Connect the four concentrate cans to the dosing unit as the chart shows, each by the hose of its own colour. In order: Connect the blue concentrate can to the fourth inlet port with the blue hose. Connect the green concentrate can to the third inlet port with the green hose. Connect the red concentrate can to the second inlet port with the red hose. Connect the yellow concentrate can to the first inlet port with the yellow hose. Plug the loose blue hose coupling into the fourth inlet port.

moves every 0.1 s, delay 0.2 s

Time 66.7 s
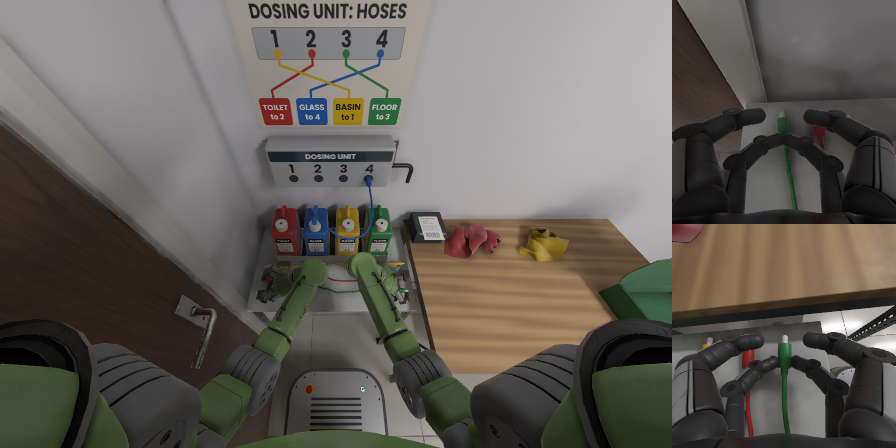C551 R562700330566575502493508401037t518473631i518527631m482514644r482486644e545642256 L436699331422562507509500600037t518527631i518474631m482494641r482505640e457639258 E500552

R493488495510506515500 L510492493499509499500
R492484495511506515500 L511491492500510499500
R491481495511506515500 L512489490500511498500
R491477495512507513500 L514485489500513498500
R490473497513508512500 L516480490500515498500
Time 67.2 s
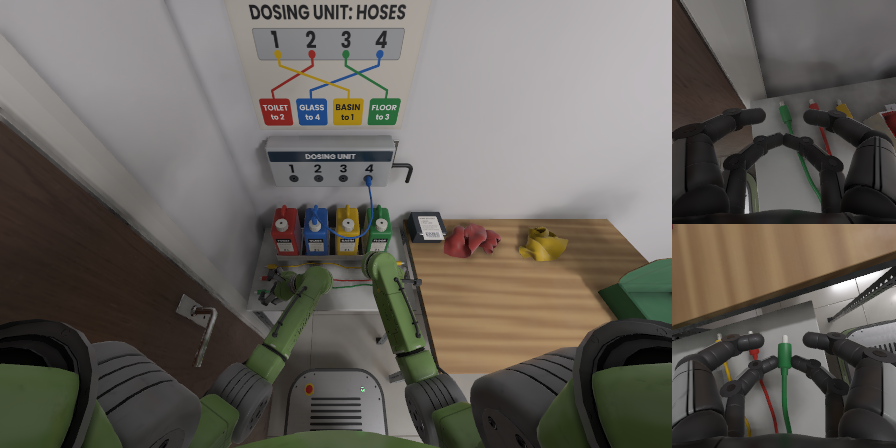C551 R558694327543589512478523405037t518473631i518527631m482514644r482486644e549642245 L442695328425564519525500597036t518526631i518474631m482494641r482505640e453638249 E500552

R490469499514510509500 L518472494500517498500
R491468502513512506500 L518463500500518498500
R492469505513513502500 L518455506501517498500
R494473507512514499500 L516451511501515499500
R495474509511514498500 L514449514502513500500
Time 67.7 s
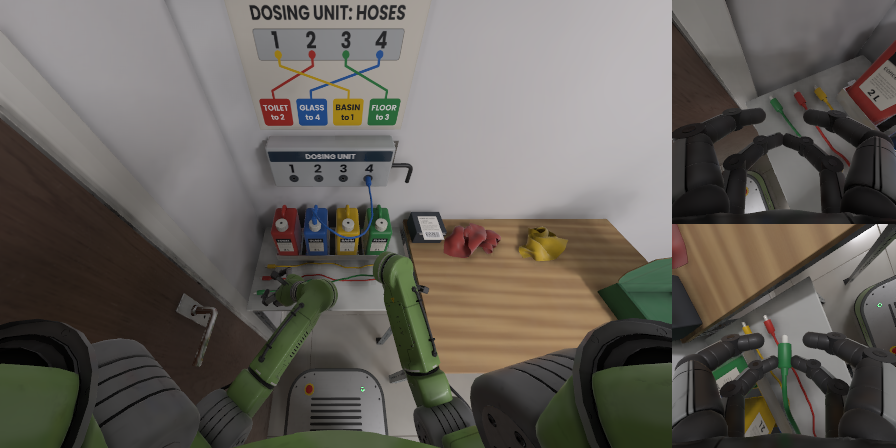C551 R552680328529592528459538417037t518473631i518527631m482514644r482486644e551642238 L450682326436567538550499586036t518526631i518474631m482494641r482505640e447635239 E500552

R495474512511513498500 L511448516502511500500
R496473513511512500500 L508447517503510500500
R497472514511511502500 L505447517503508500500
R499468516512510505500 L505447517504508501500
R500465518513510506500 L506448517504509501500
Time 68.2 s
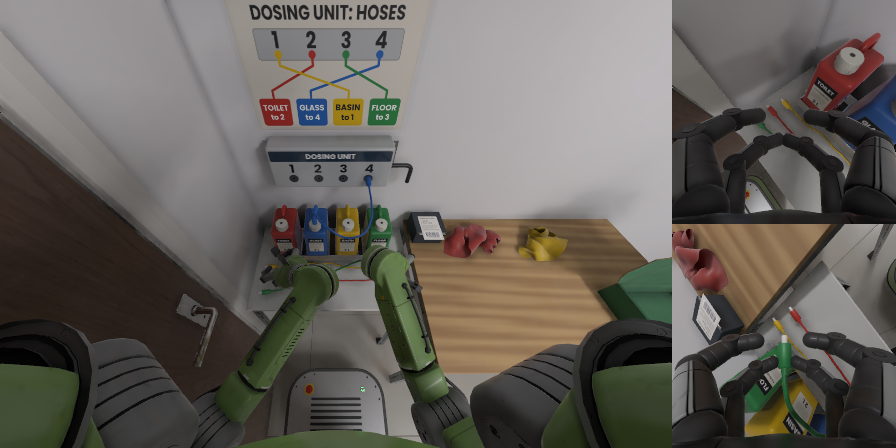C551 R550666333538584538442554438037t518473631i518527631m482514644r482486644e551641242 L457656333448566554569496572036t518526631i518474631m482494641r482505640e446629238 E500552

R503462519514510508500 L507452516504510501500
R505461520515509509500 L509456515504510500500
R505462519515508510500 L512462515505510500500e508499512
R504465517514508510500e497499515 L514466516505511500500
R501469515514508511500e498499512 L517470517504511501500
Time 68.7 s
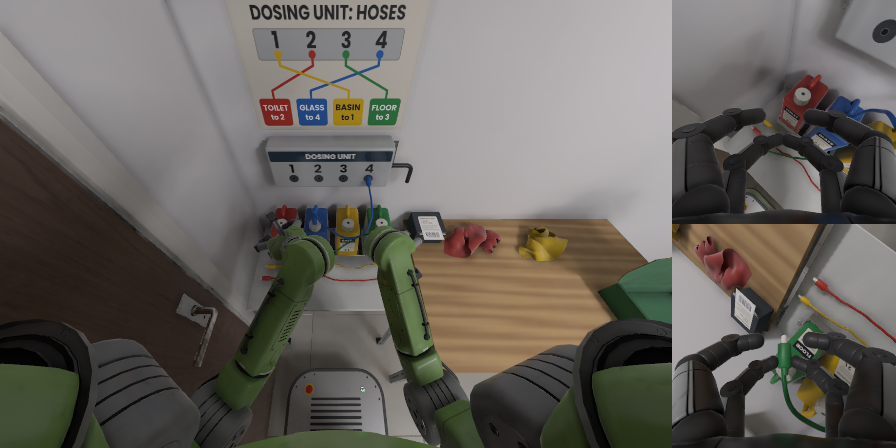C551 R551648343536578550427557463037t518473631i518527631m482514644r482486644e548640249 L461631342457562565580492560036t518526631i518474631m482494641r482505640e450625243 E500552

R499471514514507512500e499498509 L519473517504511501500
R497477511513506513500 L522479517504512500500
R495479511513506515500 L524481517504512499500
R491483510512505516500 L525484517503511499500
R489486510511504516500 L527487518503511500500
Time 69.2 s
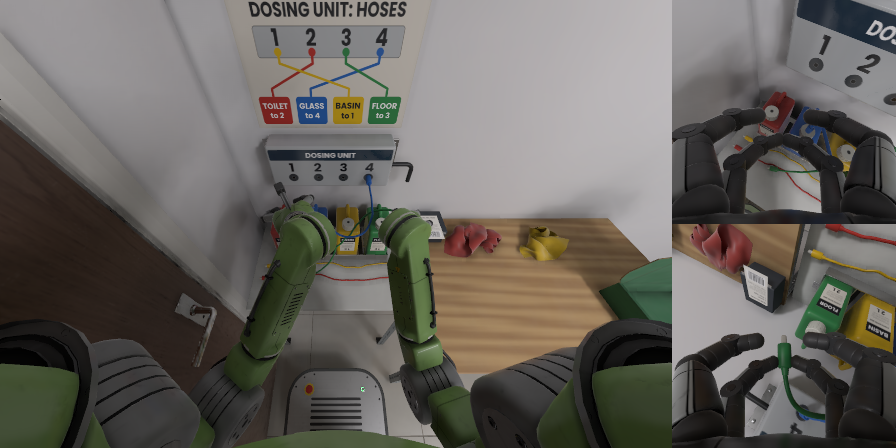C551 R551632351529571564413547487037t518473631i518527631m482515644r482486644e547638256 L471615352470557577590489543036t518526631i518474631m482494641r482505640e455622250 E500552

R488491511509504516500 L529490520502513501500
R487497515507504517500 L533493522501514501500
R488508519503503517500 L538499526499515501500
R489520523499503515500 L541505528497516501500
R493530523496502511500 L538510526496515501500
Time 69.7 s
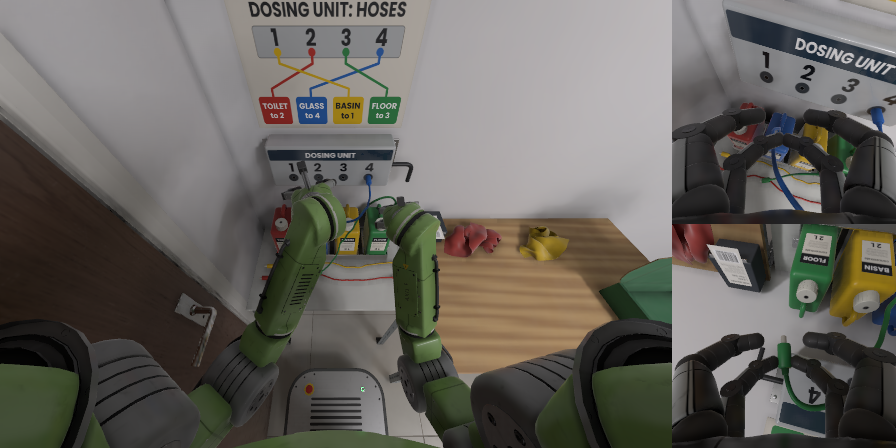C551 R545626358515565574402521501037t518473631i518527631m482515644r482486644e546640260 L486609362487554583597489523036t518526631i518474631m482494641r482505640e460621259 E500552

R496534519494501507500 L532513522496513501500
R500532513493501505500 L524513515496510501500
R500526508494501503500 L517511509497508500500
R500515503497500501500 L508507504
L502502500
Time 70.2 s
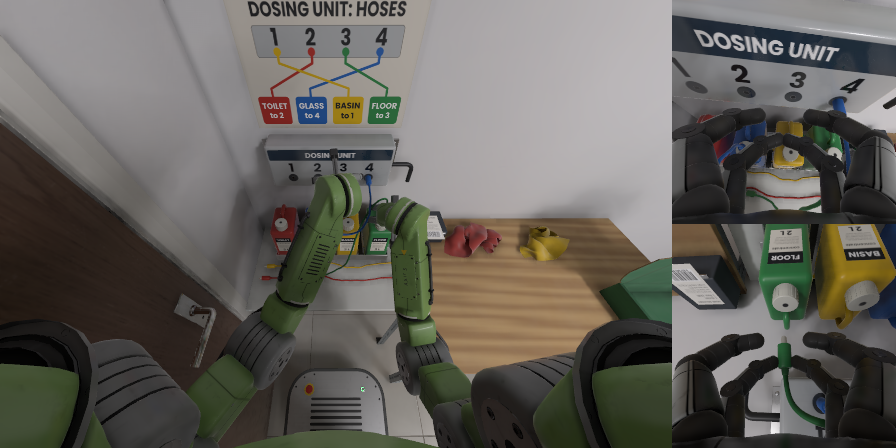C551 R542640369506573569400503505037t518473631i518527631m482515644r482486644e546641265 L504614374503560580600493501036t518526631i518474631m482494641r482505640e467618269 E500552

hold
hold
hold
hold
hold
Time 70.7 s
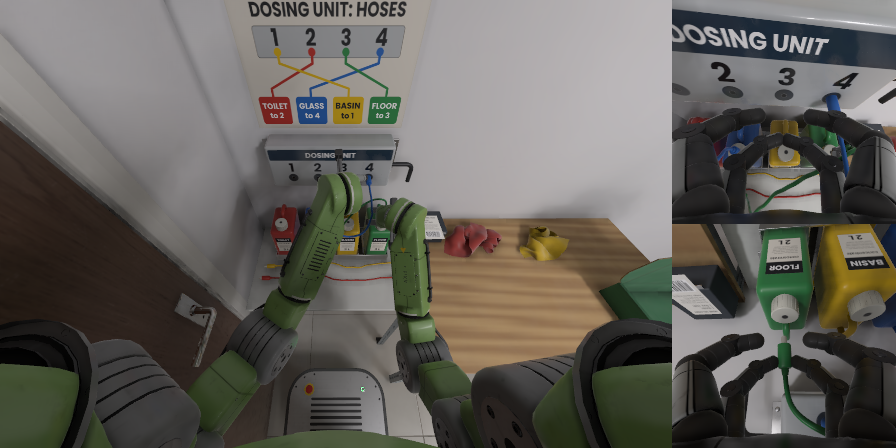C551 R542644370505574567400503505037t518473631i518527631m482515644r482486644e547642266 L506615376507561579600492497036t518526631i518474631m482494641r482505640e467618271 E500552

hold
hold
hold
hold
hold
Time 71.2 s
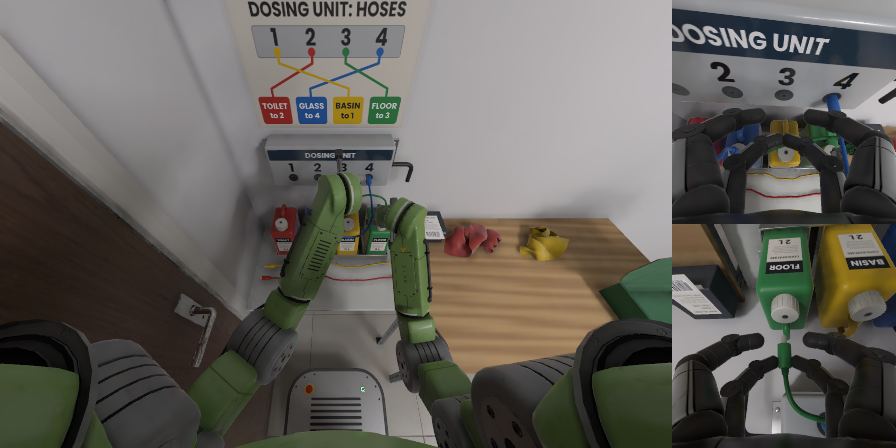C551 R542644370505574567400503505037t518473631i518527631m482515644r482486644e547642265 L506615376507561579600492497036t518526631i518474631m482494641r482505640e467618271 E500552

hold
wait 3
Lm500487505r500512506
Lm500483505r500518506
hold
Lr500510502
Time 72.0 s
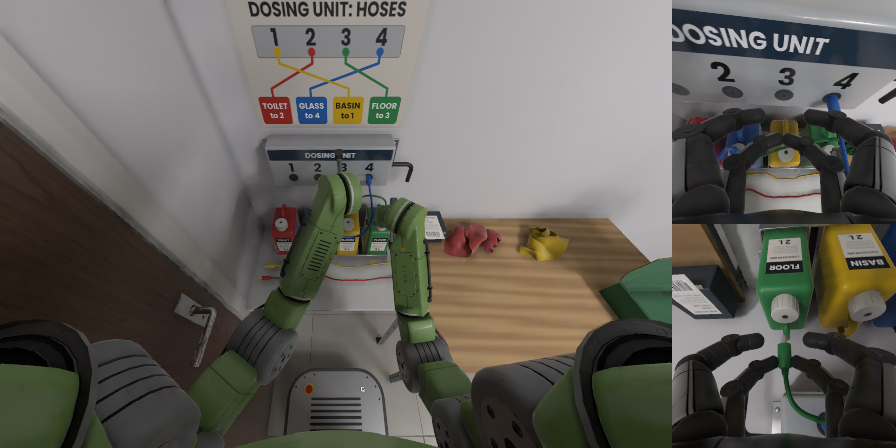C551 R542644370505574567400503505037t518473631i518527631m482515644r482486644e547642266 L506615376507561579600492497036t518526631i518474631m482490643r482509643e467618271 E500552

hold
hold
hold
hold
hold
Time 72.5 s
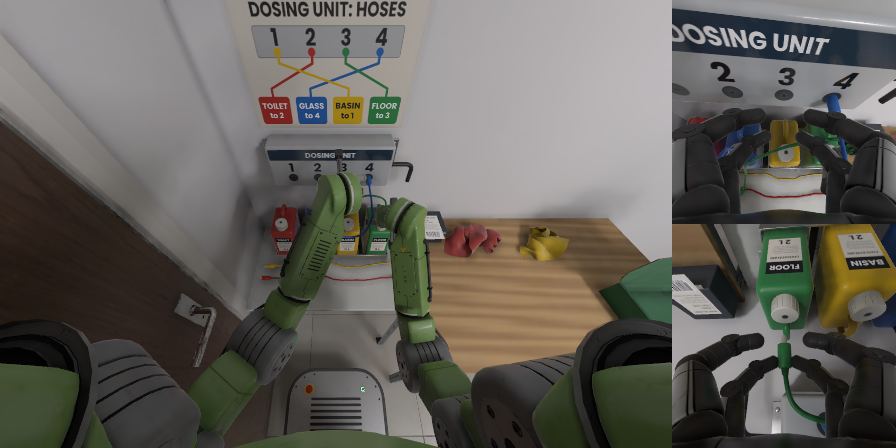C551 R542644370505574567400503505037t518473631i518527631m482515644r482486644e547642266 L506615376507561579600492497036t518526631i518474631m482477646r482522646e467618271 E500552

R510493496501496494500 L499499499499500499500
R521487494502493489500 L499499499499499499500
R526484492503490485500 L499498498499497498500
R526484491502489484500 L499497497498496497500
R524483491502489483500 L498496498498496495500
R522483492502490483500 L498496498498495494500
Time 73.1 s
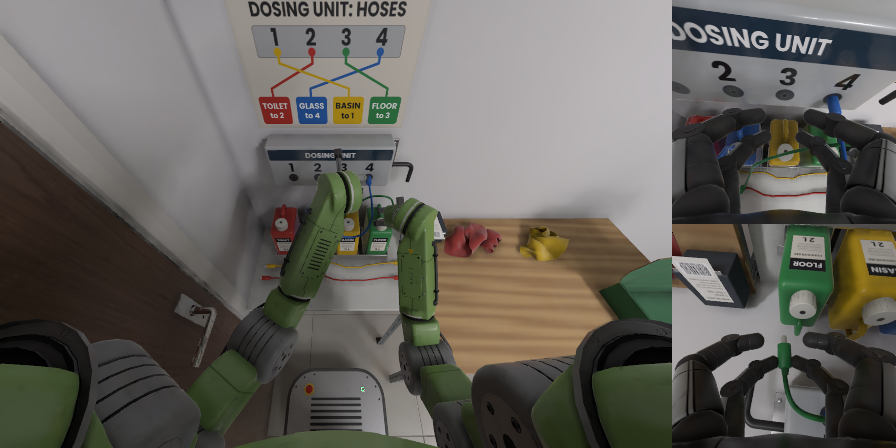C551 R549640368509572569401515496037t518473631i518527631m482515644r482486644e548642264 L506615376506562578600491499036t518526631i518474631m482477646r482522646e468618271 E500552

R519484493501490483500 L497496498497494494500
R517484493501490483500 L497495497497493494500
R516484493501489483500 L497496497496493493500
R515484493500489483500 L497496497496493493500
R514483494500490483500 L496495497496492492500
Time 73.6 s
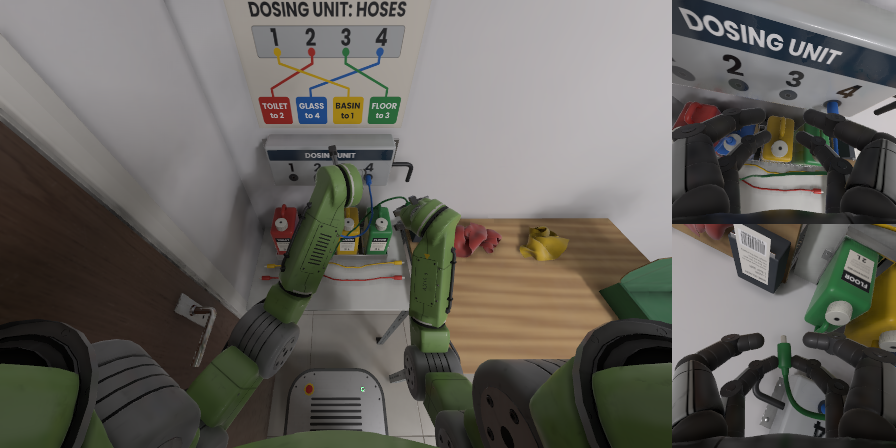C551 R560632365516567573413544479037t518473631i518527631m482515644r482486644e550641261 L505614375505565576598481509036t518526631i518474631m482477646r482522646e468616273 E500552

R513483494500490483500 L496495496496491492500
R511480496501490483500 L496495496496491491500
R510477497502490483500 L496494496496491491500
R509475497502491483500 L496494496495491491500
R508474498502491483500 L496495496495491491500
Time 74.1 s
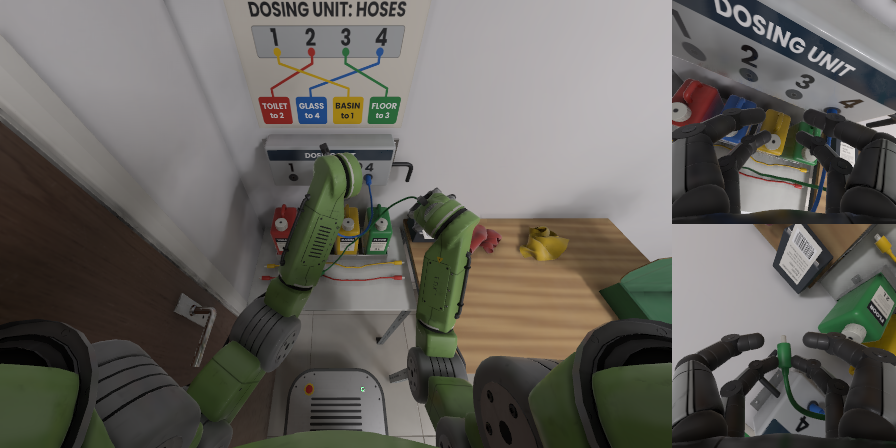C551 R567623362521561576435567464037t518473631i518527631m482515644r482486644e550639260 L504612374504569572592469525036t518526631i518474631m482477646r482522646e469613275 E500552

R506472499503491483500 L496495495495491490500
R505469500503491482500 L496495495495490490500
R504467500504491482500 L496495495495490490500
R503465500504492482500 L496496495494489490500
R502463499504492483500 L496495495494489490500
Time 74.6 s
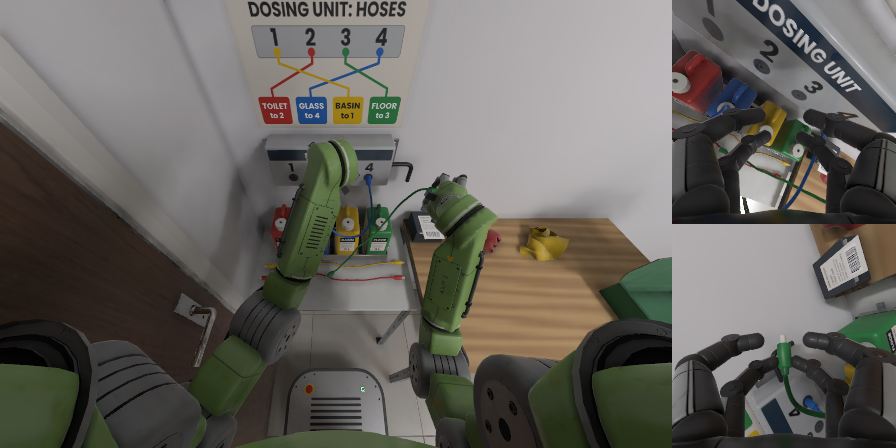C551 R572610362525551582466584458037t518473631i518527631m482515644r482487644e551637262 L502610372505575566580457542036t518526631i518474631m482477646r482522646e469611277 E500552

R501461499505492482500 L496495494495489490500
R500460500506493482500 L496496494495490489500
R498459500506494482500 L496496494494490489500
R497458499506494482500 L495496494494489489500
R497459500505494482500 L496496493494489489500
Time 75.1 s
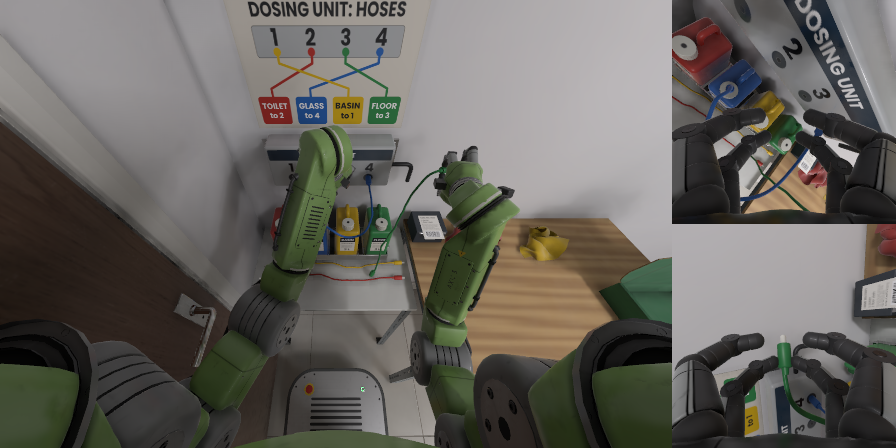C551 R573590363527536589500593462037t518473631i518527631m482515644r482487644e552633267 L500608369507580560561449561036t518526631i518474631m482477646r482522646e469608280 E500552

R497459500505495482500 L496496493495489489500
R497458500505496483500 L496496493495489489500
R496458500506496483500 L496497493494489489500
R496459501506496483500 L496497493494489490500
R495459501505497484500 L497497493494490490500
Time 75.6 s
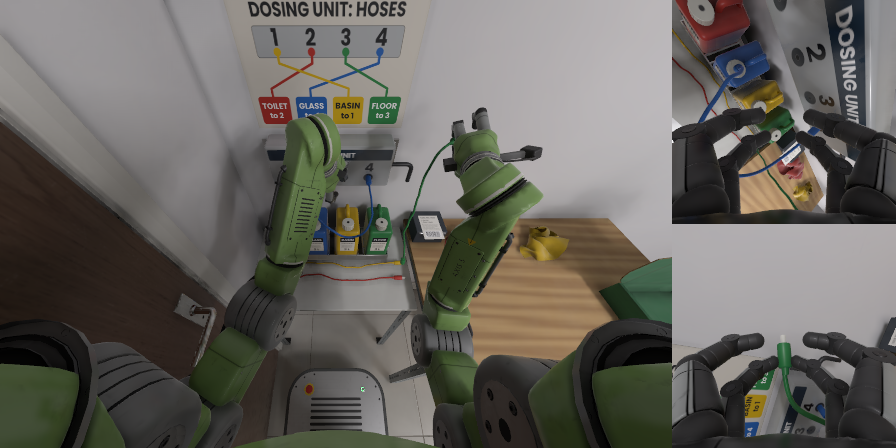C551 R572569363527520594533590472037t518473631i518527631m482515644r482487644e552627274 L499606366512583554537446575036t518526631i518474631m482477646r482522646e467606281 E500552

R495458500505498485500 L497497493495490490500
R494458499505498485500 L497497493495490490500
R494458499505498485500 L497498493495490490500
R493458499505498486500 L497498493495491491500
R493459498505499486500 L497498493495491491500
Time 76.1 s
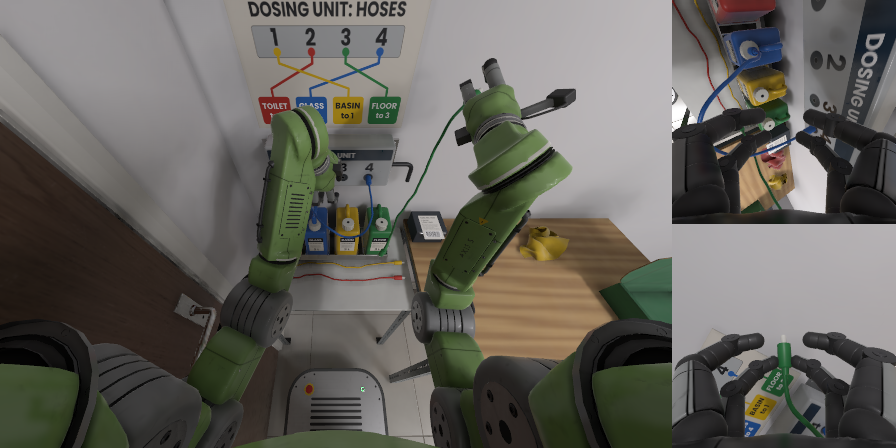C551 R570548365526504597558579481037t518473631i518527631m482515644r482486644e552619283 L497605363518586548512449585036t518526631i518474631m482477646r482523646e466606282 E500552

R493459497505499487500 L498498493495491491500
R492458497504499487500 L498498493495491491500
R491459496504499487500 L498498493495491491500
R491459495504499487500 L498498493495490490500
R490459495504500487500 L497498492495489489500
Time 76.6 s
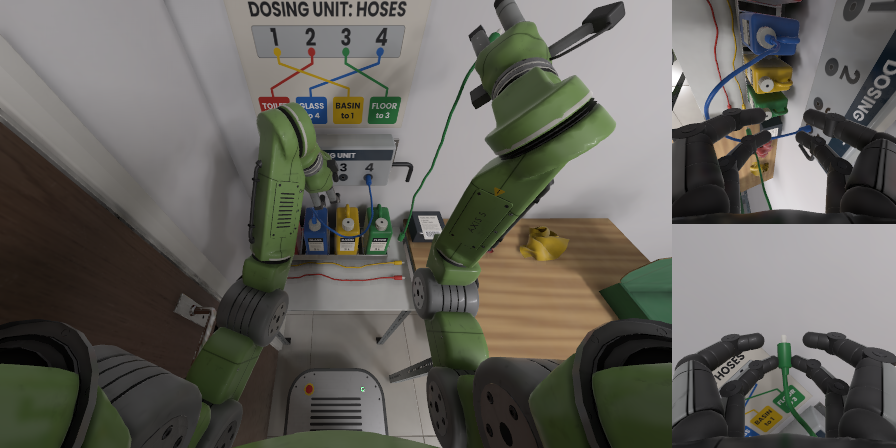C551 R567526364523491597576563488037t518473631i518527631m482515644r482486644e551607291 L497604360525586544490457590036t518526631i518474631m482477646r482523646e464606282 E500552

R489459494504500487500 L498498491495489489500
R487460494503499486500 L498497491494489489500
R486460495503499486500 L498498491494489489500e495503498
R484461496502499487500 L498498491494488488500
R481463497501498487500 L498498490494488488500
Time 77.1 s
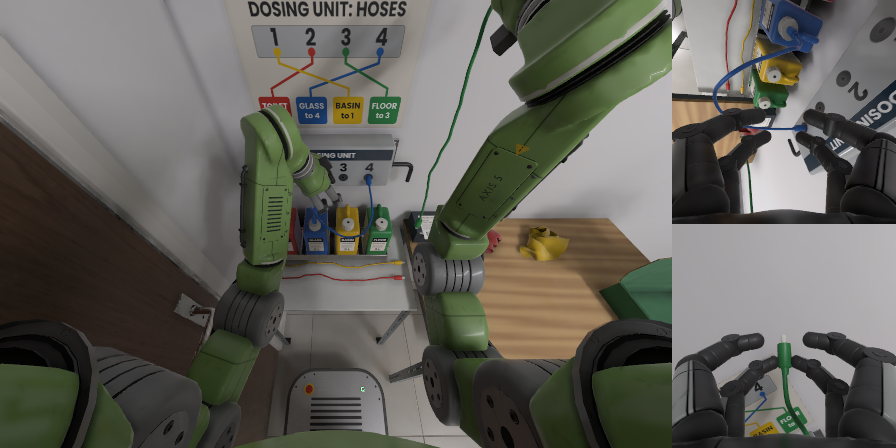C551 R561505363519481596589544491037t518473631i518527631m482515644r482486644e549594297 L496604356533585542466469589036t518526631i518474631m482477646r482523646e462609282 E500552

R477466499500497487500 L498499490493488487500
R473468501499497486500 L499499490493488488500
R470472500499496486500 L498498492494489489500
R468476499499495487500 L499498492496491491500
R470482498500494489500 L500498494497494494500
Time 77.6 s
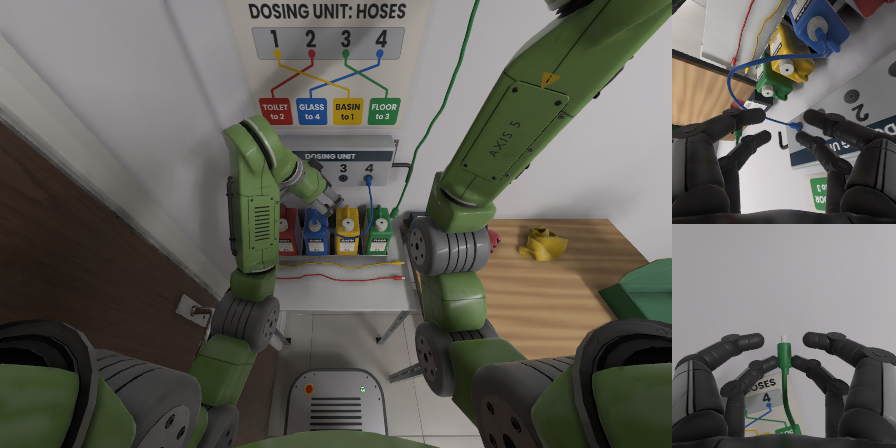C551 R551488363511478597597522494037t518473631i518527631m482515644r482486644e544578300 L496604352542581541442489581036t518526631i518474631m482477646r482523646e459613280 E500552

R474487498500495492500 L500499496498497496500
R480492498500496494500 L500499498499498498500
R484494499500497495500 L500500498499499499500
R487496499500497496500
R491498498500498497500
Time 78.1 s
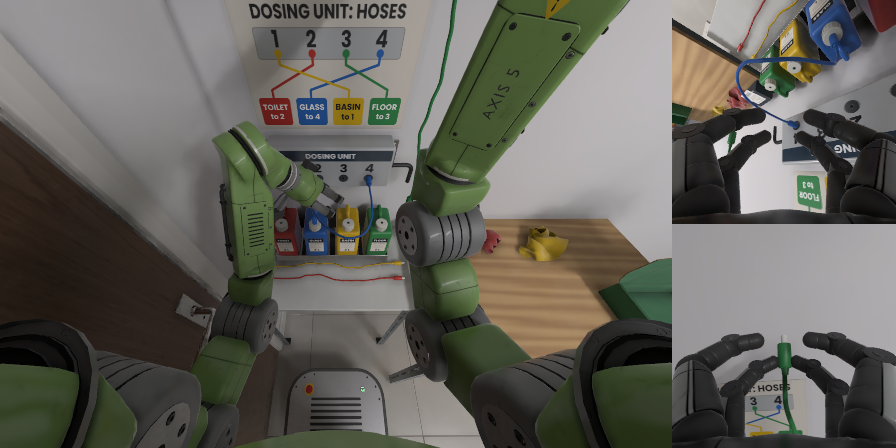C551 R537479363499478598600504502037t518473631i518527631m482515644r482486644e537570300 L496603350546579541434499575036t518526631i518474631m482477646r482523646e458616280 E500552

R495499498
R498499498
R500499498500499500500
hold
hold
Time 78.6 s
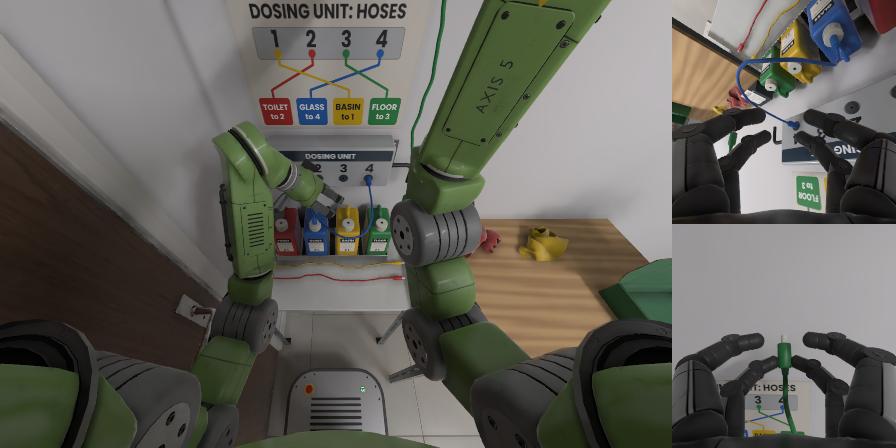C551 R532479363496479598600500504037t518473631i518527631m482515644r482486644e535569299 L496603350546579541434500575036t518526631i518474631m482477646r482523646e458616280 E500552

hold
L500499499
hold
R499500498
hold
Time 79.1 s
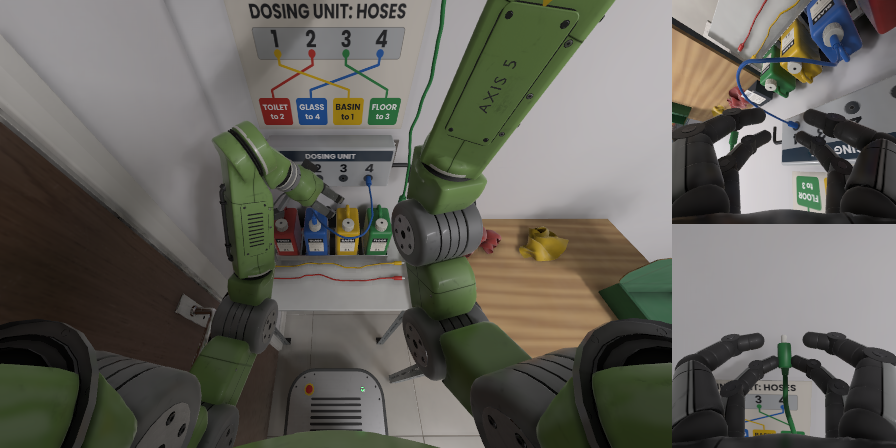C551 R532479363495479598600500505037t518473631i518527631m482515644r482486644e536568299 L496603350546579541434500575036t518526631i518474631m482477646r482523646e458616280 E500552

R500499498
hold
R500499498
hold
hold
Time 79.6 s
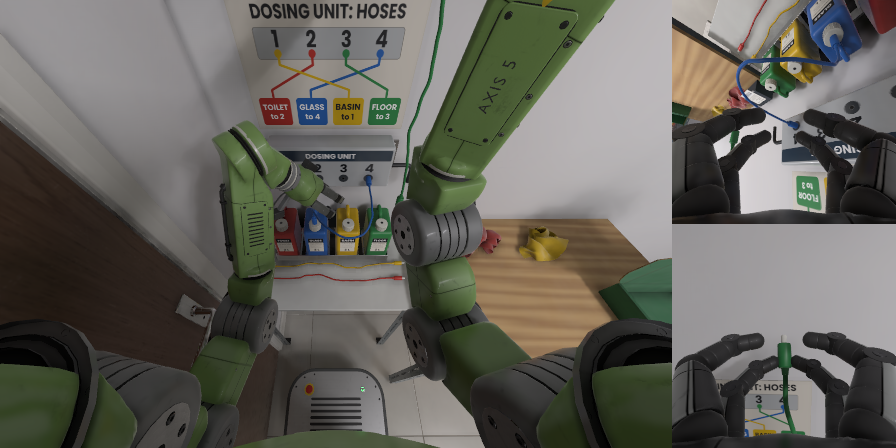C551 R532479363495479598600500505037t518473631i518527631m482515644r482486644e536568299 L496603350546579541434500575036t518526631i518474631m482477646r482523646e458616280 E500552

hold
hold
hold
hold
hold
